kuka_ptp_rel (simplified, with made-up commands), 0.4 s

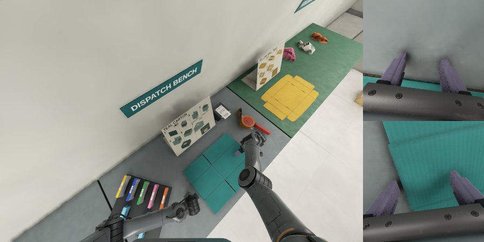R joints 27 5 37 41 34 -73 -106, 434 -450 28, -11 14 -98, -62 76 18, 94. L joints -2 10 -79 82 6 -68 23, 117 -66 13, 5 -6 -100, 77 64 0, 61. Torso joints 727. Base. Head 0 64. Camera 222 0 969, 44 0 -90, 0 -100 0

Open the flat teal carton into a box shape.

R: PTP_REL {A1 -0.67, A2 -0.59, A3 -0.29, A4 1.40, A5 0.63, A6 -0.58, A7 -0.37}
L: PTP_REL {A1 -0.06, A2 0.58, A3 -0.01, A4 1.27, A5 0.07, A6 -0.73, A7 -0.07}
L: GRIP(61.0)
